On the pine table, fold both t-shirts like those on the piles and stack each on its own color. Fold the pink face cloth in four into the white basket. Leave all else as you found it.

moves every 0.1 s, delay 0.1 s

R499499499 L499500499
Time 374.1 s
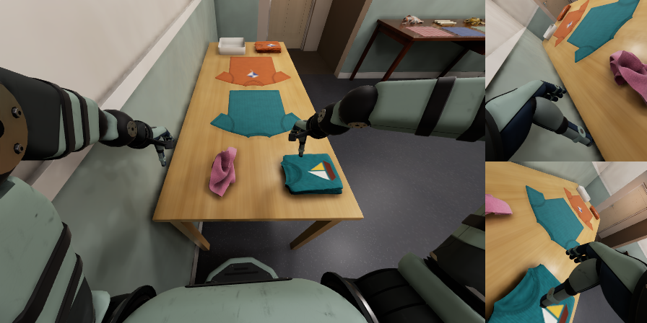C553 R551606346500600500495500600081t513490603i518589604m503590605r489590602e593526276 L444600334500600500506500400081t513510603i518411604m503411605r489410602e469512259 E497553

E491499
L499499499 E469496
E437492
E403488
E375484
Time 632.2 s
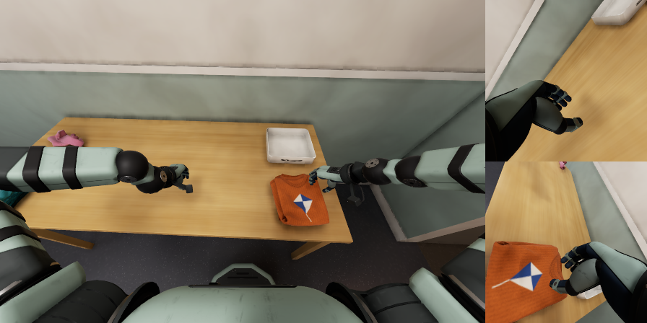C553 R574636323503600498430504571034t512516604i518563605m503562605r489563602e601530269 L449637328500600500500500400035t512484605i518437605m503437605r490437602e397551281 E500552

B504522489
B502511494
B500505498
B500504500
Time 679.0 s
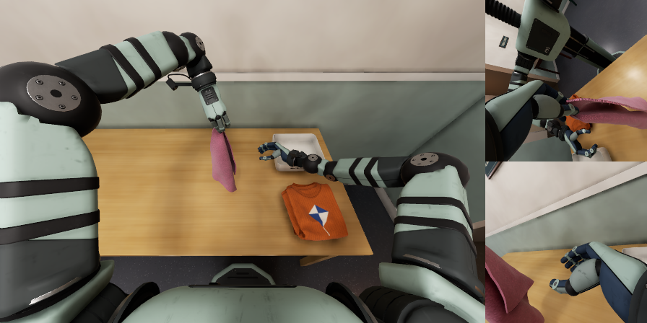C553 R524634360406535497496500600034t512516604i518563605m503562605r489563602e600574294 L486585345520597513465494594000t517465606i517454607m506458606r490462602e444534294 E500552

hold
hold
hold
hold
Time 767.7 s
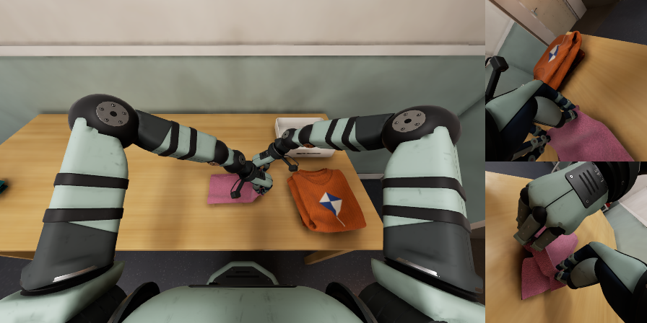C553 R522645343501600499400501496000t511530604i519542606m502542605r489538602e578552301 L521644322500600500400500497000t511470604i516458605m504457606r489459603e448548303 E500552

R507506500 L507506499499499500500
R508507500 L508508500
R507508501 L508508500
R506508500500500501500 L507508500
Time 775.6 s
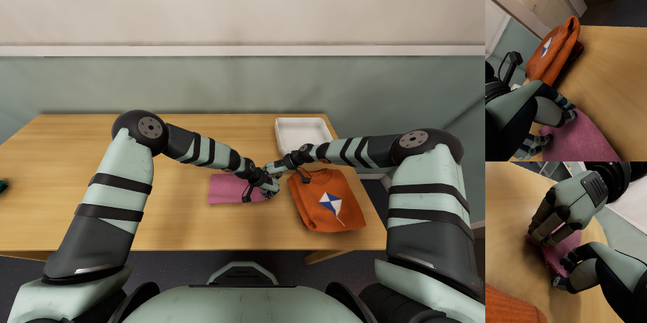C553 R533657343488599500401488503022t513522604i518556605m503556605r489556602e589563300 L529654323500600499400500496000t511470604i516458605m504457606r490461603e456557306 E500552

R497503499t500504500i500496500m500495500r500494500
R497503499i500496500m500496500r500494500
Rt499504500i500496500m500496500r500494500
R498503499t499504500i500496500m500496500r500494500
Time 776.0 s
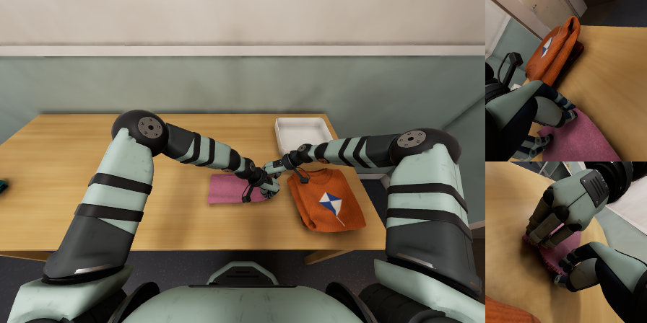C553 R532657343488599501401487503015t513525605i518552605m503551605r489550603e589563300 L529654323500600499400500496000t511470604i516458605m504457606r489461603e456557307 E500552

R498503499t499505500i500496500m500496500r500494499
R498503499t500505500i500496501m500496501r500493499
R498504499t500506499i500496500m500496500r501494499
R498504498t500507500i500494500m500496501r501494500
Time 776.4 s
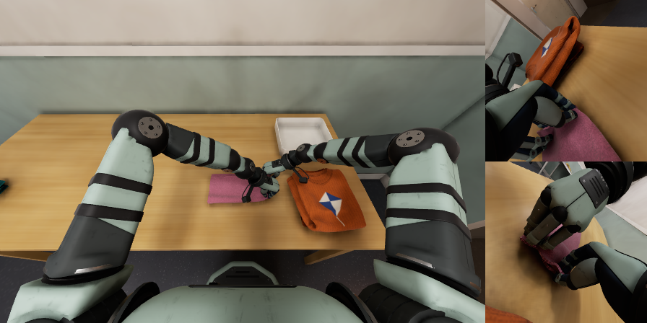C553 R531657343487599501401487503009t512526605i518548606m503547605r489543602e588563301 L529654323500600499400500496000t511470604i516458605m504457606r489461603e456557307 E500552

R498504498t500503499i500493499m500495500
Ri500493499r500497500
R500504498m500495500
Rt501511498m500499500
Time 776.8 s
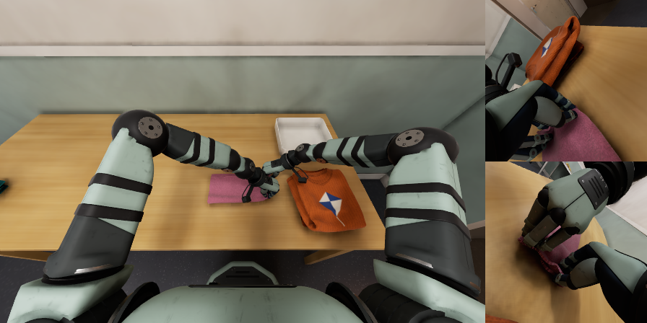C553 R530656343488599501401487503006t512525605i518543606m503543606r490539602e588563301 L529654323500600499400500496000t511470604i516458605m504457606r489461603e456558307 E500552

R501503498t502520495i499493497m500498498
Rt503527491i498489495m500496497
R501504498t504527489i498487494m500494497
hold
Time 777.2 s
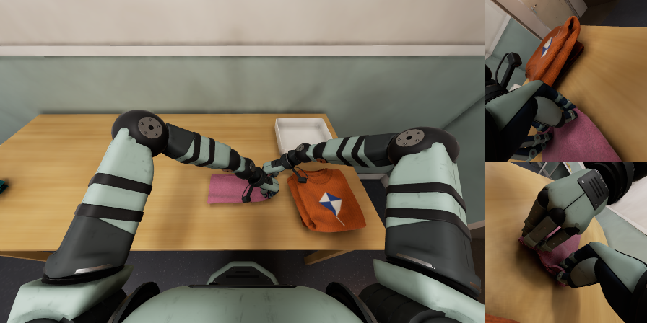C553 R530656343488599501401488503001t510530605i515544606m503544605r489539602e588563301 L529654323500600499400500496000t511470604i516458605m504457606r489461603e456557307 E500552

Ri501486494
Rt506524490
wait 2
R500502499500500499500 L499499499
R499500499500499497500 L499497499
R498497499499498495500 L499495500
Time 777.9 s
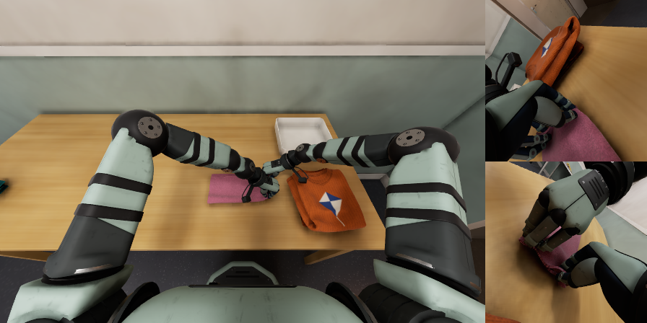C553 R530656343490599501401490502001t509530605i514544606m503544605r489539602e587562301 L529653323500600499400500496000t511470604i516458605m504457606r489461603e456557306 E500552

R498494499499498494500 L498494500
R497492499500497494500m501494497 L497492499501501500500
R496490499500496494500 L497491498
R495489498500497495500 L496491498
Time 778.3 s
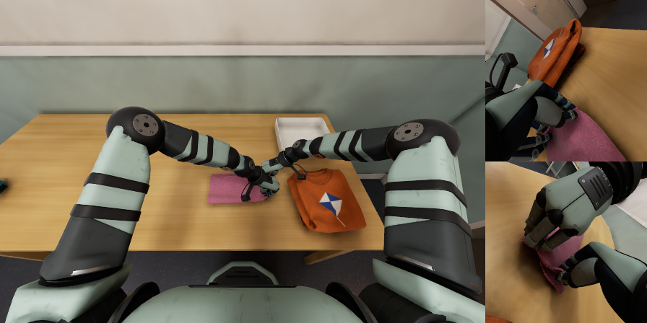C553 R530653342497600500400497498000t509531605i514544606m503543605r490539602e583557301 L528650323500600500400500497000t511470604i516458605m504457606r489461603e455555305 E500552

R495489499500499497500 L496492499
R494491499500499498500 L495492499
R494491499 L495492498
R493491499 L493492498
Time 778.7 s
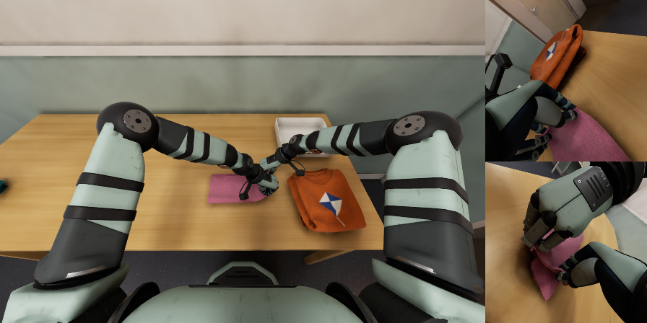C553 R528649342500600500400500497000t509531605i514544606m503543605r490539602e581554301 L526647323500600500400500497000t511470604i516458605m504457606r489461603e453552304 E500552

R493491498 L493492498
R492492499 L492492498e490498499
R493493499 L493492497
R494495499 L494494498
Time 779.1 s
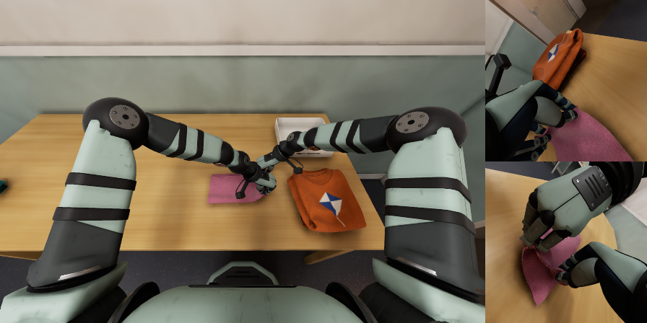C553 R525646342500600500400500497000t509531605i514544606m503543605r490538602e579552300 L524644322500600500400500497000t511470604i516458605m504457606r489461603e450550304 E500552

R496496499 L496496498
hold
R499499499
L499499499
hold
R499499499
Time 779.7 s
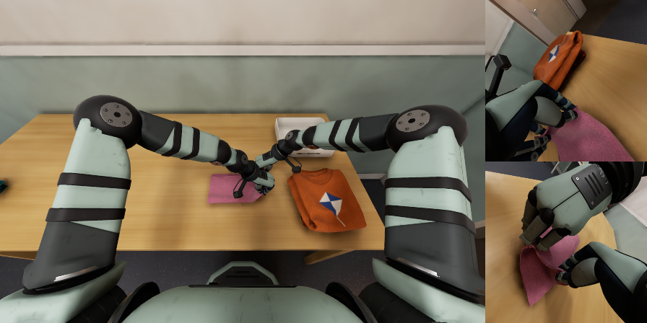C553 R524645342500600500400500497000t509531605i514544606m503543605r490538602e579551300 L523643322500600500400500497000t511470604i516458605m504457606r489461603e449549303 E500552

R497497499 L498498499
R495495499 L495495498
R492492498 L491492498
R489489498 L488490498
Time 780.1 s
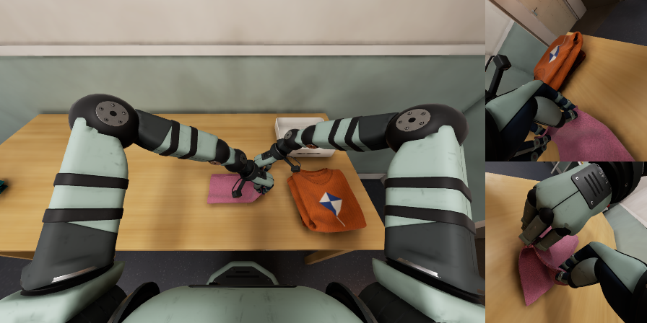C553 R522644342500600500400500497000t509531605i514544606m503543605r490538602e578550300 L521641322500600500400500497000t511470604i516458605m504457606r489461603e447547302 E500552

R486488498 L485489498
R484488498 L484489498
R484489498 L484490498
R484490498501500500500 L484492498
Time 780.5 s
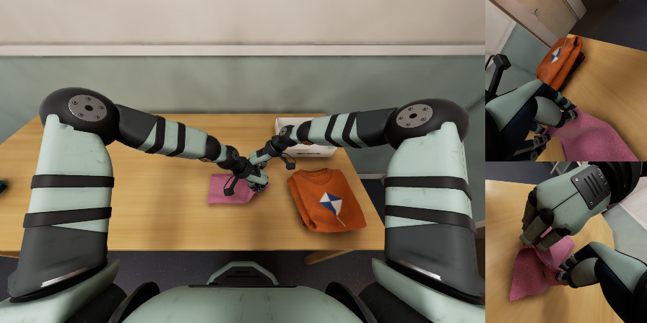C553 R516639342500600500400500497000t509531605i514544606m503543605r490538602e576548300 L514637321500600500400500497000t511470604i516458605m504457606r489461603e441544300 E500552

R484492498 L484493498
R484495499 L484495498
R484497499 L484497498
R483499499 L484499498
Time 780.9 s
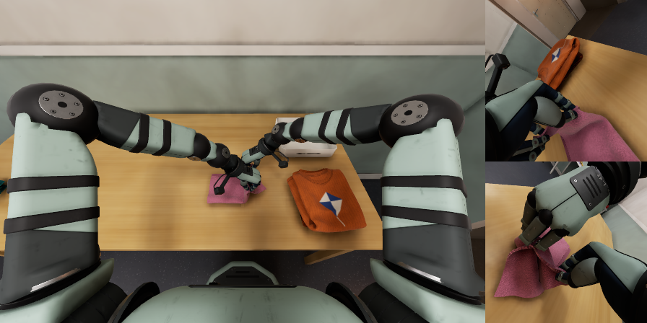C553 R510637342500600500400500497000t509531605i514544606m503543605r490538602e572547300 L508635321500600500400500497000t511470604i516458605m504457606r489461603e436541298 E500552

R482500499 L484500498
R482500499 L483500499
R482500498 L483500498
R482500498 L483500498
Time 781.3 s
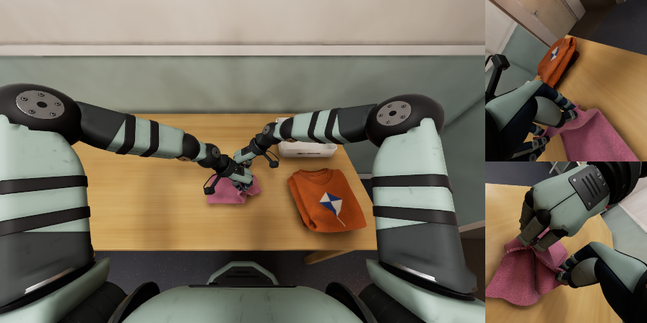C553 R502637342500600500400500497000t509531605i514544606m503543605r490538602e567547302 L501636320500600500400500497000t511470604i516458605m504457606r489461603e431541296 E500552

R482500499 L484500498
R482500499 L485500499
R483502498 L486502498
R484503499 L486503498
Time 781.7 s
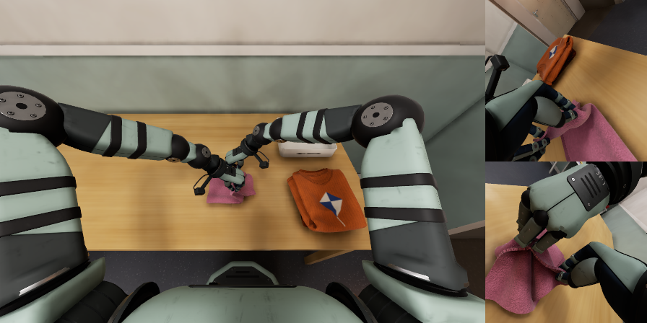C553 R495638342500600500400500497000t509531605i514544606m503543605r490538602e562549303 L495636320500600500400500497000t511470604i516458605m504457606r489461603e426541294 E500552

R485505499 L487505498
R485507498 L487507498
R485509498 L488510498
R485510499 L487511499
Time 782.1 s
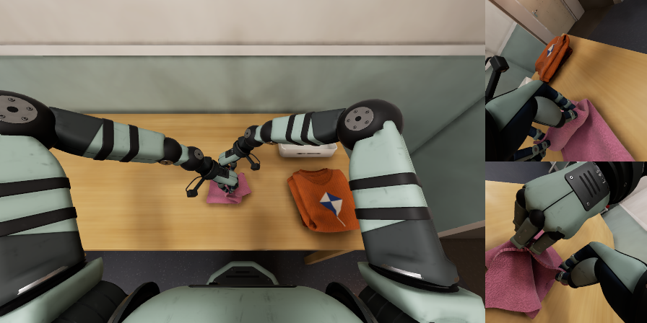C553 R489641341500600500400500497000t509531605i514544606m503543605r490538602e557552304 L490639320500600500400500497000t511470604i516458605m504457606r489461603e423542294 E500552

R485511499 L488510499
R486510499 L488510499
R487510499 L488510498
R487510499 L488510499
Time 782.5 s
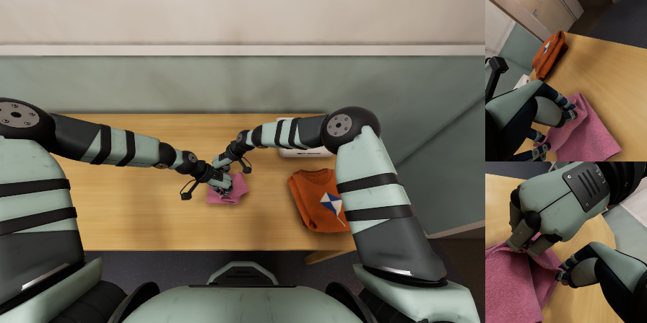C553 R482646342500600500400500497000t509531605i514544606m503543605r490538602e551556306 L484644320500600500400500497000t511470604i516458605m504457606r489461603e420545294 E500552

R488510499 L490510499
R489509499 L491509499
R492507499 L493507499
R495504499 L496504499e495507501
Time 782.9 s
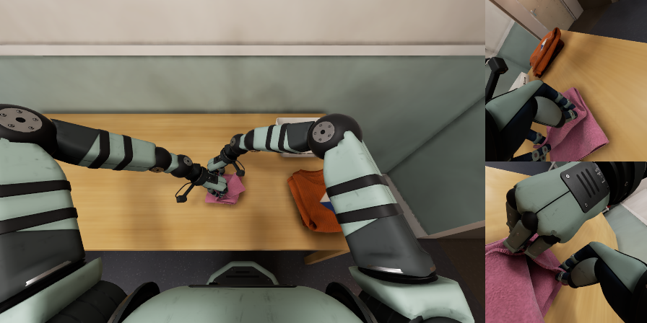C553 R477649341501600500400501497000t509531605i514544606m503543605r490538602e547560306 L480648320500600500400500497000t511470604i516458605m504457606r489461603e418547294 E500552

L498502499
hold
R501500499
hold
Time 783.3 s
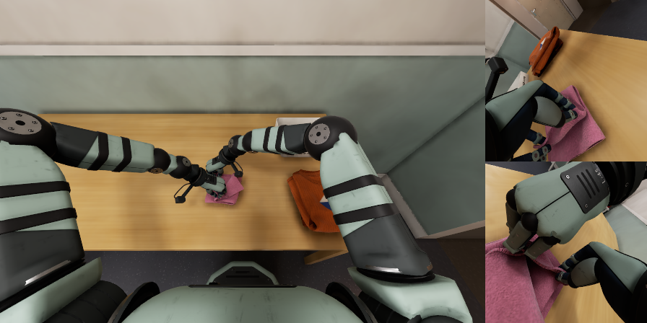C553 R477650341500600500400500497000t509531605i514544606m503543605r490538602e547561306 L480648320500600500400500497000t511470604i516458605m504457606r489461603e417548294 E500552

hold
R501499499
R502499499 L502500498
Re505504501
R502499499
hold
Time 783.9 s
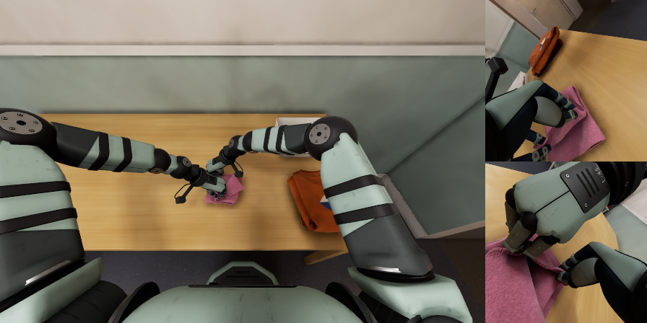C553 R477650341500600500400500497000t509531605i514544606m503543605r490538602e548562307 L480648320500600500400500497000t511470604i516458605m504457606r489461603e417548294 E500552

hold
hold
Rt505521492i502487495m501496498r500501500 Lt504481493i501512495m500506497r500499500
R500499499t504510496i503497498m500503499r499508501 Lt503491497i502502499m500499499r499493500
R499500499t504496499i503508500m500511500r499514500 L500500499t501503500i501488501m499490500r500489500
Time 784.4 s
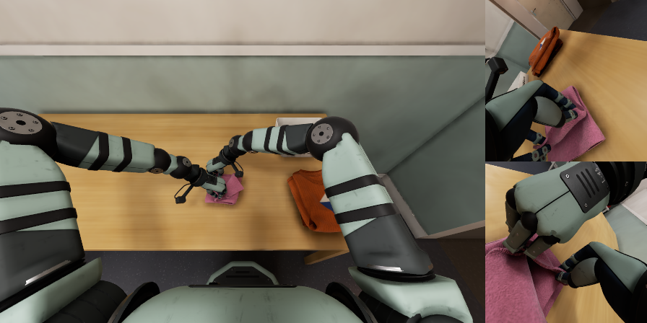C553 R477650341500600500400500497001t509530605i514544606m503544605r489540602e548561307 L480648320500600500400500497000t512470604i519458605m504457605r489460603e417548294 E500552

R499500499t503492500i502513500m500513501r500515501 L499501499t500507500i500484501m500488500r500487500
R498500499t502490501i502513500m500511501r501509499 L498501499t500509501i499486499m500488500r501492499
R498500499t501492501i501508500m500505501r501507499 L498501500i499494499m500491500r500492500
R498500499t500497500i501502500m500501500r500504499 L498500500t500503500i499499499m500493500
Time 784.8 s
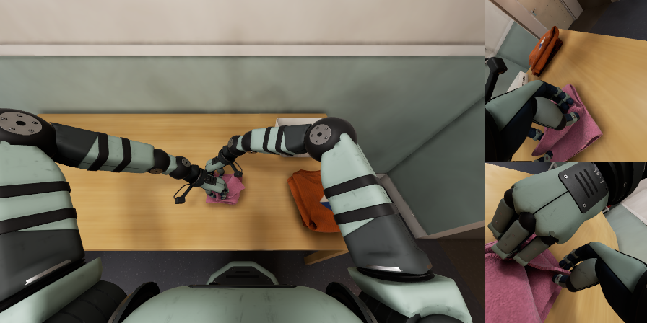C553 R476650341501600500400501497022t513522605i518557605m503557606r490554602e547562307 L479649320500600500400500497021t512477605i518443605m504444605r490447602e416549294 E500552

R499500499500500501500r500503500 L499501499500499500500i500501500
R498500499 L499501499
R499500499 L499501499t500499500i500501500m499499501
R499500499 L499500499m499500501
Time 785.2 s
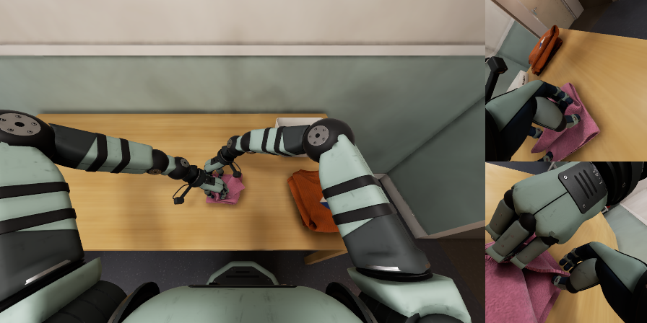C553 R475650342500600500400500497022t513522604i518557605m503557606r490557602e546563307 L478649320501600500400500496022t512477604i518444605m503441605r489444602e416549294 E500552

R500500499 L499500499
Lm500501500
Lm500502500
hold
Lm500503500
hold
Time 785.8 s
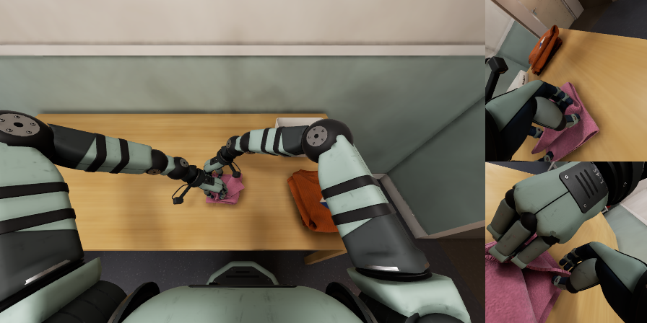C553 R475651342500600500400500497022t513522604i518557605m503557606r490557602e546563307 L478649320500600500400500496020t512477604i518444605m503443605r489444602e415549294 E500552

R499500499 L499500499m501503500
R497500499 L497500499
R495500499 L494501499
R493500499 L492501499501500501500
R492500499499500500500 L490501500
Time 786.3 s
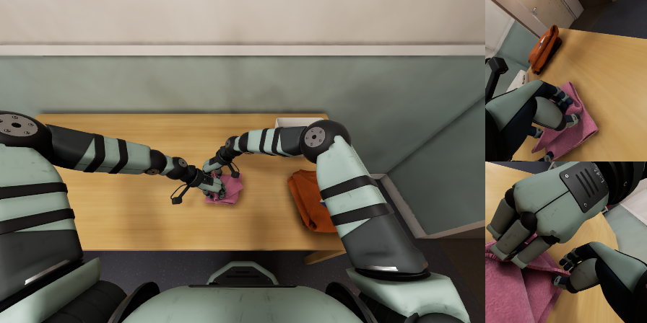C553 R473651342500600500400500497022t513522604i518557605m503557606r490557602e544564307 L476650320500600500400500496020t512477604i518444605m504445605r489444602e414549293 E500552

R492500499 L489500500
R492500499 L489500500
R492500499 L489500500
R492499500 L489500500
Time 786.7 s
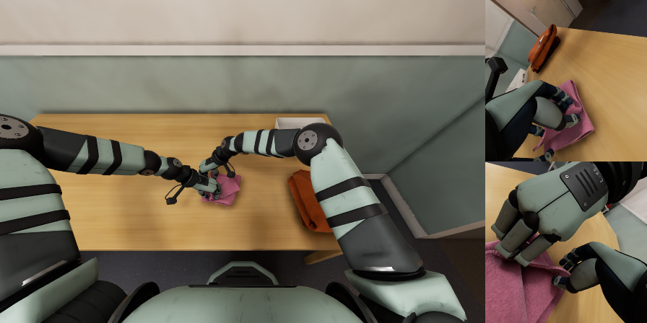C553 R469651342500600499400500497022t513522604i518557605m503557606r490557602e541566306 L471650320500600501400500496020t512477604i518444605m504445605r489444602e412549291 E500552

R491499500 L489500500
R491499500 L489500500m499501500
R492499499 L489499501
R493498499 L489499501
